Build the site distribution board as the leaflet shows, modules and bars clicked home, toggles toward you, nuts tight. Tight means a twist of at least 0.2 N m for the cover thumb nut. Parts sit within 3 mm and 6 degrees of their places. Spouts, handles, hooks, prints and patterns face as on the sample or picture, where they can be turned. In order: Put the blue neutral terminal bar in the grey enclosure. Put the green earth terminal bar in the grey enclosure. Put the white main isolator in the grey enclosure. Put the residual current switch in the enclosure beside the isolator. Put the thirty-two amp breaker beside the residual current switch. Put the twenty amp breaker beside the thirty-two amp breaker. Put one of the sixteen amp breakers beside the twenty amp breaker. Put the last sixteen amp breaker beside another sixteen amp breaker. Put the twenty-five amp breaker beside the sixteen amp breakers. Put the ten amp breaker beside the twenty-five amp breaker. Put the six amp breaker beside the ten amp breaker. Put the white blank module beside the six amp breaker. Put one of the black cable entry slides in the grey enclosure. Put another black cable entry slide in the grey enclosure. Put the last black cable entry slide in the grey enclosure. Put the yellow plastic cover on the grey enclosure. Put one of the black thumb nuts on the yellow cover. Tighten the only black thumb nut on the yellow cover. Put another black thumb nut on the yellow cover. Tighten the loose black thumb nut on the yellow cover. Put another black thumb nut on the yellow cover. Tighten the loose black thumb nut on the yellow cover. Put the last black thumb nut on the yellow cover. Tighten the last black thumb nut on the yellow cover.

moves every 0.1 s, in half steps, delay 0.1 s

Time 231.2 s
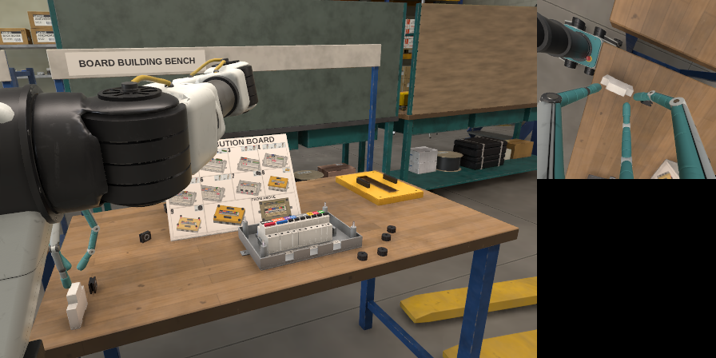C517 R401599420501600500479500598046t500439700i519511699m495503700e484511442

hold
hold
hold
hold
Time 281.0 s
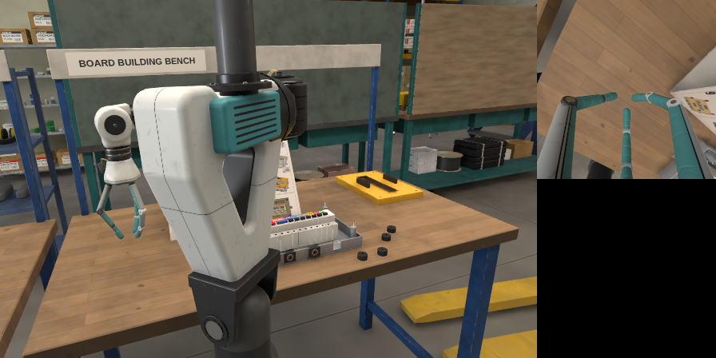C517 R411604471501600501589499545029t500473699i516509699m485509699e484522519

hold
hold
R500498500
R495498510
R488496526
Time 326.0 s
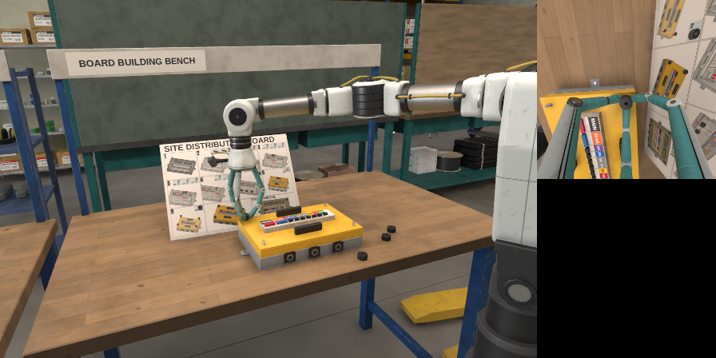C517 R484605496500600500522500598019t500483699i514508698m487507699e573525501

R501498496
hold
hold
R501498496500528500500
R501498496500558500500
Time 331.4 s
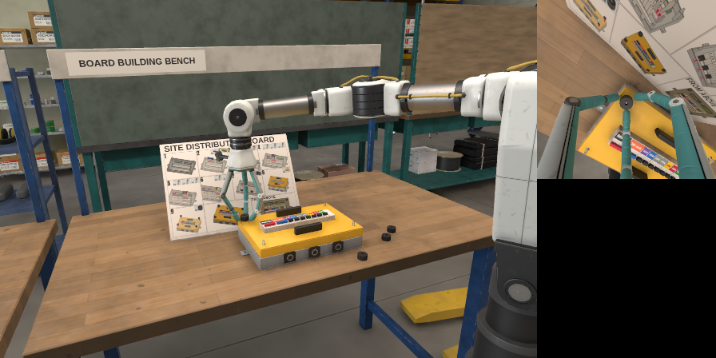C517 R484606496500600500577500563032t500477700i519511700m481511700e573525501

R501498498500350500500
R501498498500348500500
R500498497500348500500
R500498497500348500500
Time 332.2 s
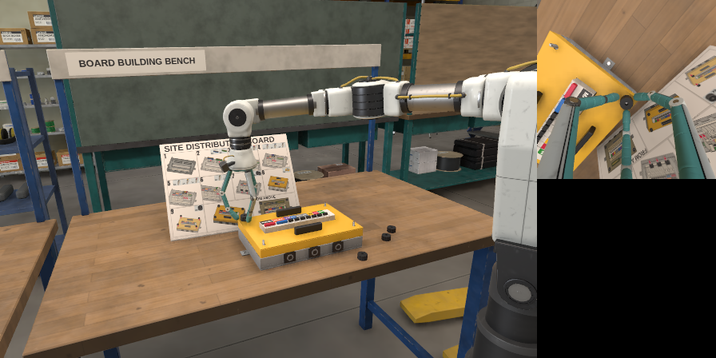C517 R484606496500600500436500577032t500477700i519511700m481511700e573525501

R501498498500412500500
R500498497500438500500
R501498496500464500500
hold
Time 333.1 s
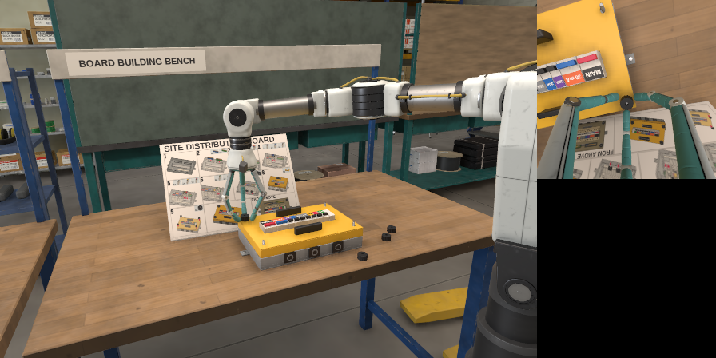C517 R484606496500600500408500539032t500478700i519511700m481511700e573525501

R501496498500514500500t500506500i495497500m504497500
R500498497500522500500t500506500i499499500m504497500
R500498497500542500500t500501499m504497500
R500498497500564500500t500505498i493496497m505497498
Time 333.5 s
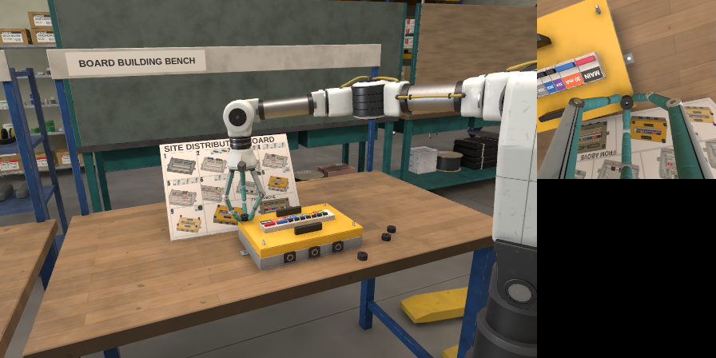C517 R484605496500600499411500546023t500484700i517509700m485509700e573525501

R501498496500594500500t500511496i484492494m511493495
R501498496502620501500t500514495i482491493m513491494
R501498496502636501500i484492495
R500496497502644501500i485491495m512490495
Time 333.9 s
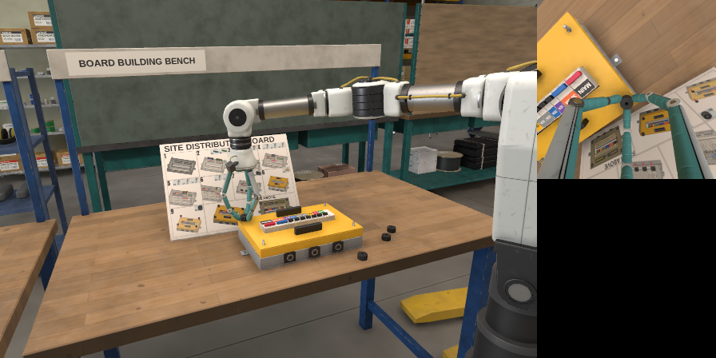C517 R484606496500600500444500583020t500484699i515509699m487509699e573525501

R500496497500648500500
R501496498500650500500
R501496498500650500500
R501496498500650500500
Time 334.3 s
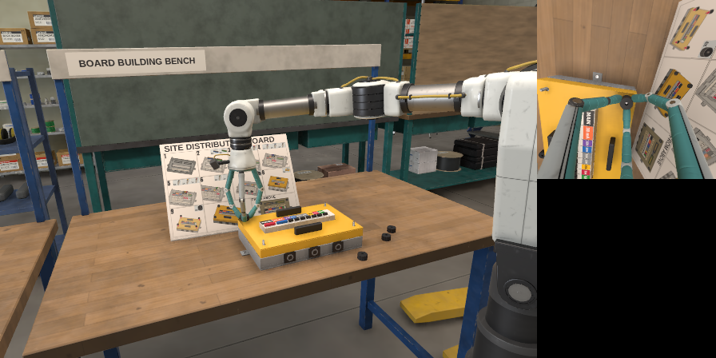C517 R484606496500600500520500598019t500484699i514509699m486509699e573525501

R501496498500648500500
R501496498500648500500
R501496498500650500500
R501496498500650500500
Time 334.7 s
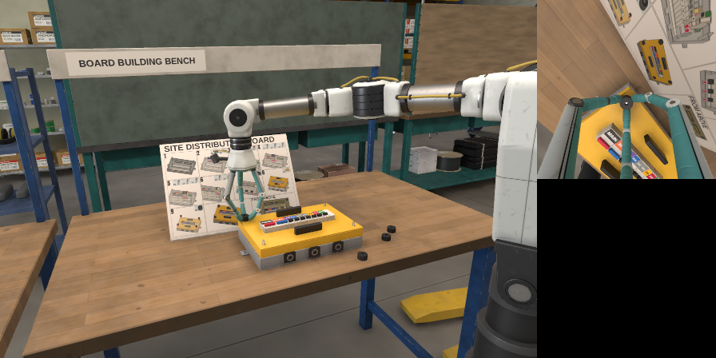C517 R484606496500600500584500554019t500484699i514508699m486508699e573525501

R501496498500650500500i485490494m514489494
R501496498501650498500t500515495i483489493m516488493
R501496498501650498500t500517495i481487492m518487492
R501496498501650498500t500518494m519486491
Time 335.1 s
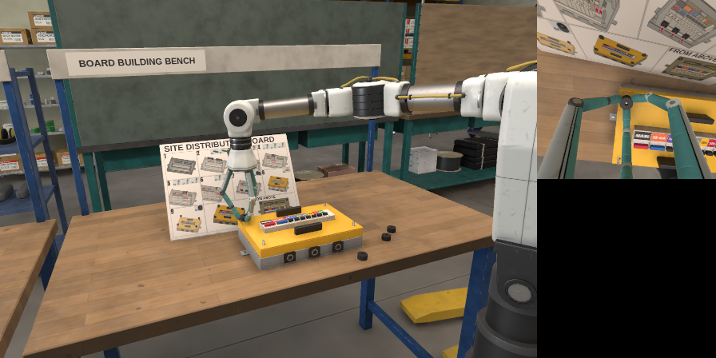C517 R484606496500600500597500477019t500484699i514508699m486508699e573525501

R501496498502648501500
R501496498502648501500t500517494
R501496498500648500500
R501496498500650500500
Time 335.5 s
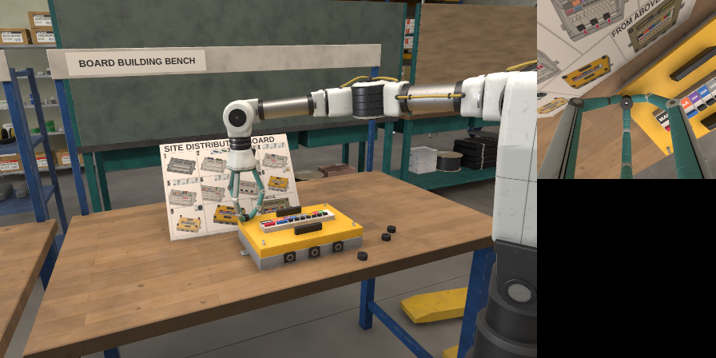C517 R484606496500600500551500414019t500484699i514509699m486508699e573525501

R501496498500650500500
R502496497500650500500
R502496497500650500500i481486491m518485491e495494496
R502496497500646500500
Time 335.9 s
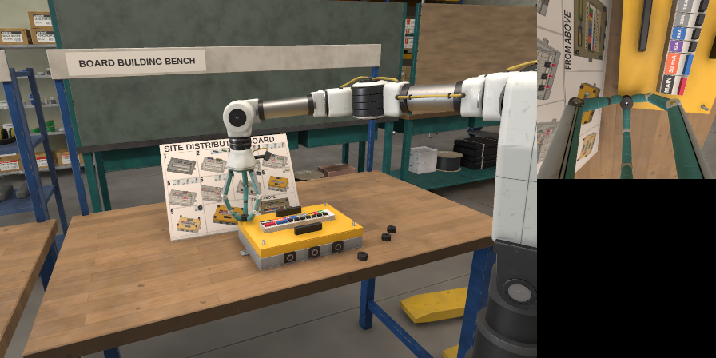C517 R484606496500600500474500404019t500484699i514509699m487508699e573525501

R502496497500630500500
R502496497500612500500
R502496497500598500500t500514496i484488494m515486493
R502496497500586500500t500513496i486489494m513487494
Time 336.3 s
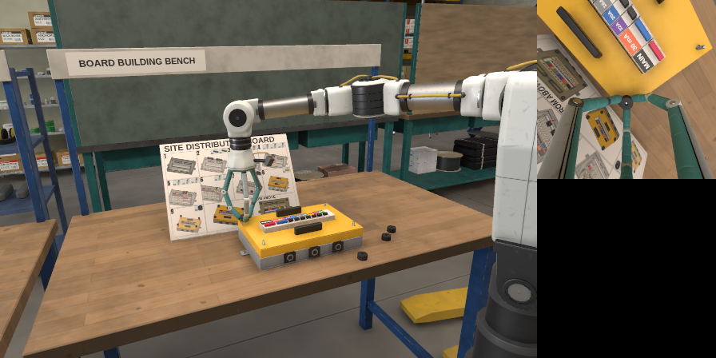C517 R484606496500600500418500443019t500484699i514508699m487508699e573524501

R502496497500562500500t500515495i484487493m515486493
Rt500517495i482486492m517485492
Rt500517494i481486491m518485491
hold
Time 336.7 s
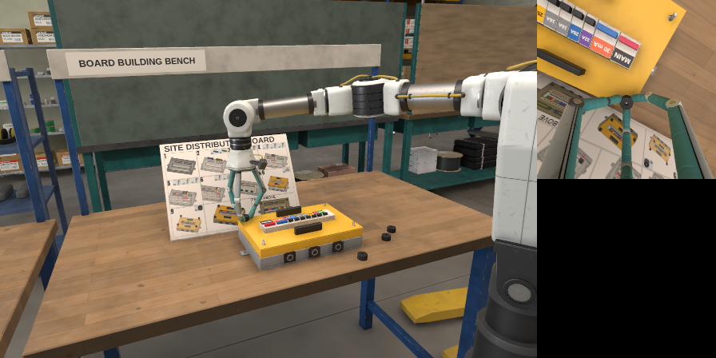C517 R484606496500600500404500472019t500484699i514508699m487508699e573524501

Rm518484491
hold
Rt500513496i486489494m513488494
R502496497501494498500t500504499i495496498m505496498
R502496497501486498500t500499500i501500500m499500500
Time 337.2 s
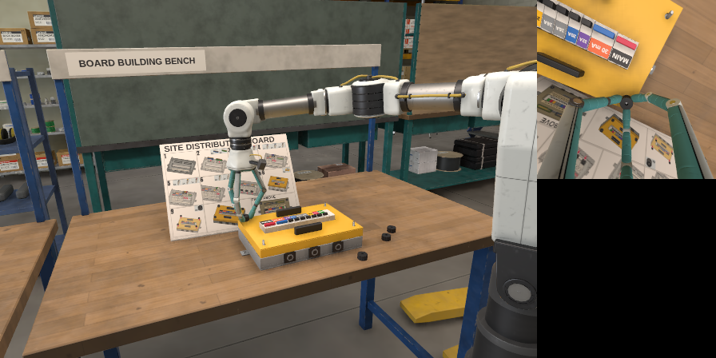C517 R484606496500600500404500472020t500484699i515509699m486508699e573524501

R502496497500468500500t500499500i501500500m499500500
R502498497500446500500t500498500i501500500m499500500
R501498498500414500500t500498500i502500500m499501500
R500498497500384500500t500496500i503501500m497502500
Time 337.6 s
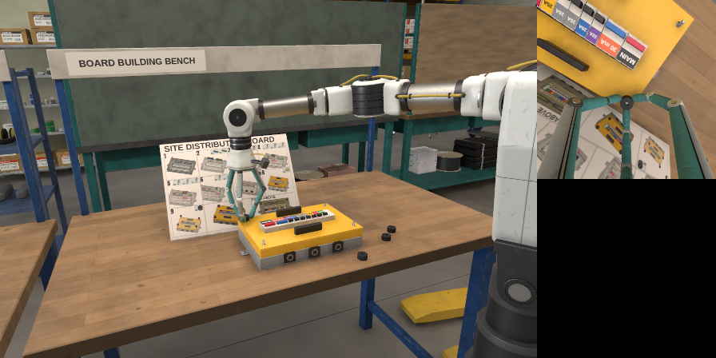C517 R484606496500600500413500450025t500481699i517510700m484509699e573524501

R500498497500364500500
R501498496500354500500
R501498496500350500500t500499500
R501498496500348500500m499500500
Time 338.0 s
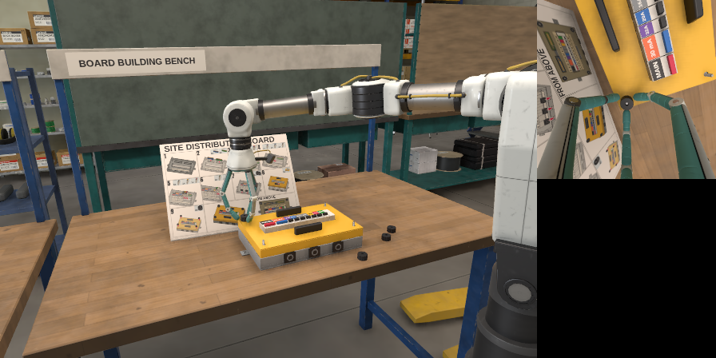C517 R484606496500600500471500404031t500478699i519511700m481511699e573524501

R500498497500348500500
R500498497502348501500
R500496497502348501500
R501496496500348500500
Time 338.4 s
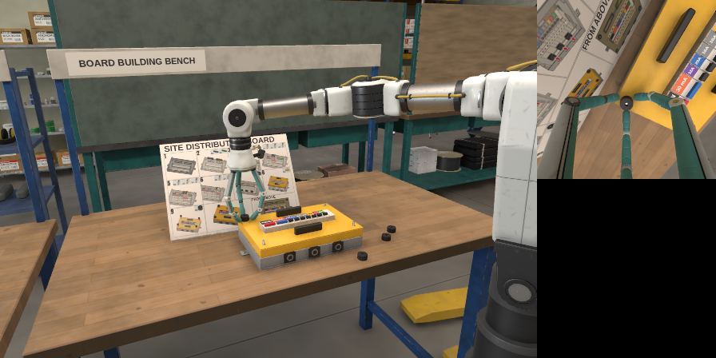C517 R484606496500600500550500413032t500478699i519511700m481511700e573525501

R501496496500348500500
R501498496500350500500
R501498496500348500500
R501498498500348500500
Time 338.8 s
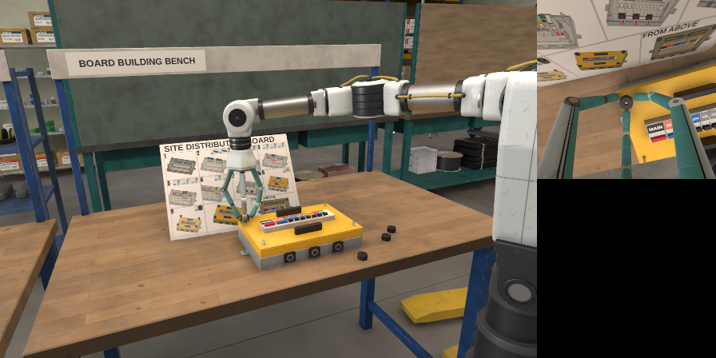C517 R484606496500600500597500477032t500478699i519511700m481511700e573525501

R501498498500348500500
R501498498500348500500
R501498498500348500500
R501498496500348500500
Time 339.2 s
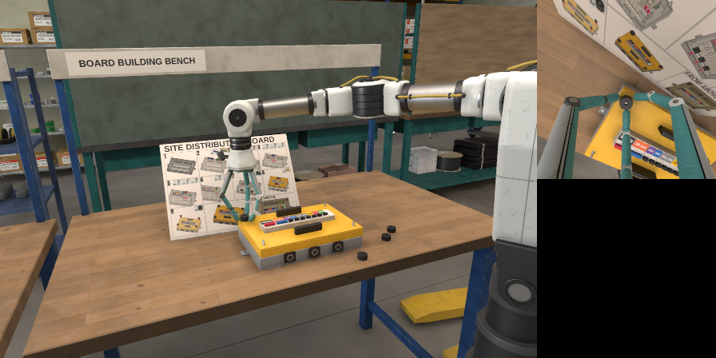C517 R484606496500600500583500555032t500478699i519511700m481511700e573525501

R501498496500350500500
R501498496500350500500
R501498498500348500500
R501498498500348500500
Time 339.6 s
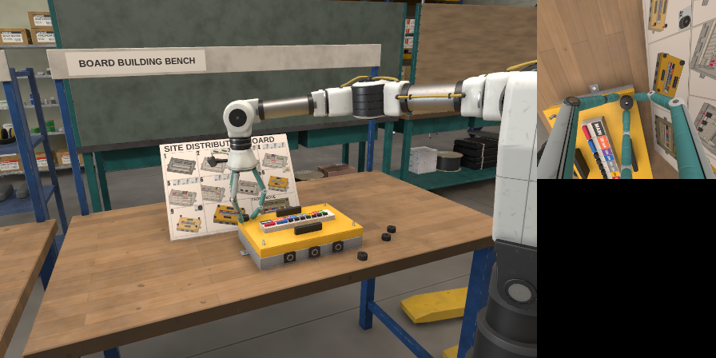C517 R484606496500600500517500598032t500478699i519511700m481511700e573525501

R501498498500348500500
R500498497500352500500
R500498497500368500500
R500498497500386500500
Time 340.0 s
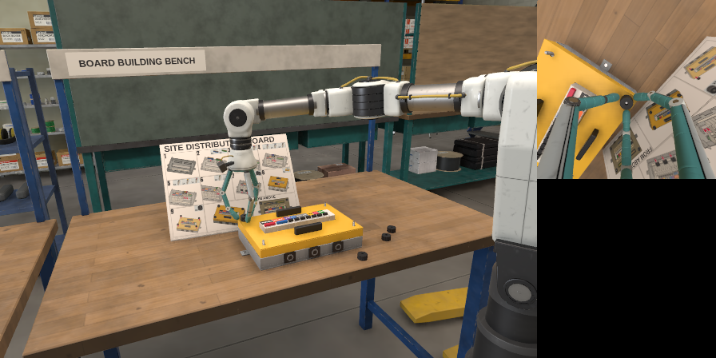C517 R484606496500600500442500582032t500478699i519511700m481511700e573525501

R502498497500402500500
R502496497500412500500
R502496497500438500500
R500496497500464500500
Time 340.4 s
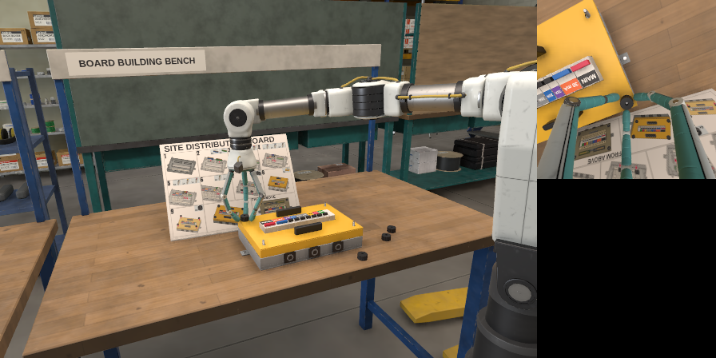C517 R484606496500600500410500545032t500478699i519511700m481511700e573525501

R500498497
hold
hold
hold
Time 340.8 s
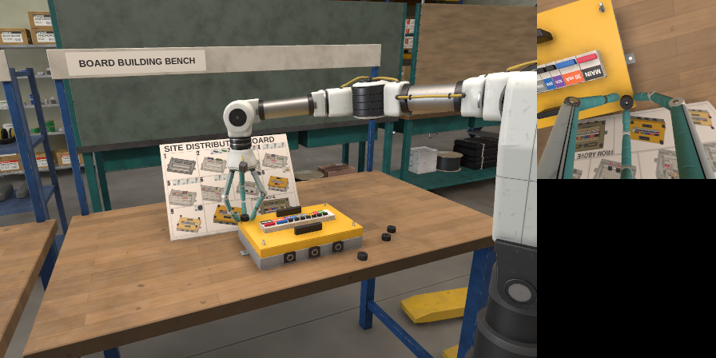C517 R484606496500600500408500539032t500478699i519511700m481511700e573525501

R501498496500504500500t500502500i497498500m503499500
R501498496500508500500t500505500i495497500m504498500
R501498496500514500500i495497500m504498500
R501498498500522500500t500505500i499499500m504497500
R501498498500540500500t500505500m504497500
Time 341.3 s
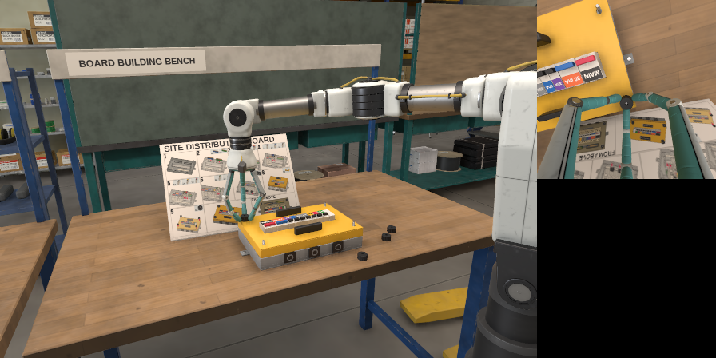C517 R484606496500600499410500544023t500483700i516509700m484509700e573525501

R501498498500564500500t500502499i495497498m503498499
R501498498500594500500t500507497i486493495m510494496
R501498496500620500500t500511496i482491494m513490494
R501496496500638500500
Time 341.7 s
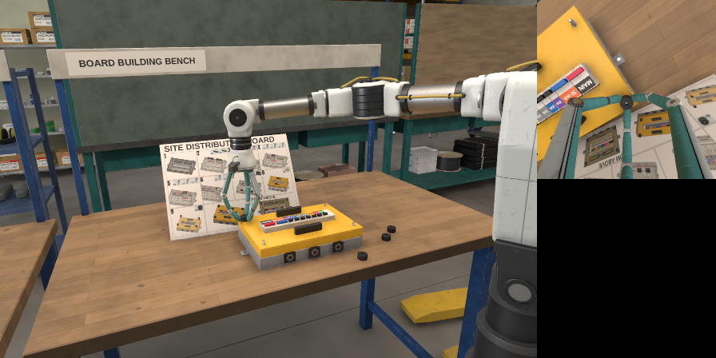C517 R484606496500600499437500578020t500484699i515508699m487509699e573525501

R501496496501646498500
R501496496501648498500i485492494
R501496496501648498500
R502496497502648501500
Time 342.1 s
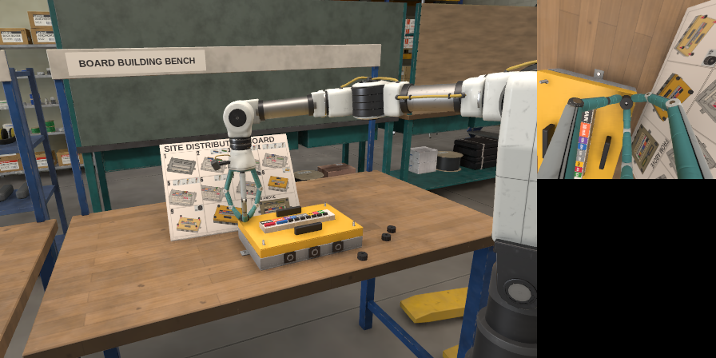C517 R484606496500600500510500599020t500484699i514508699m487509699e573525501

R502496497502650501500
R502496497502650501500
R500496497500650500500
R500496497500648500500
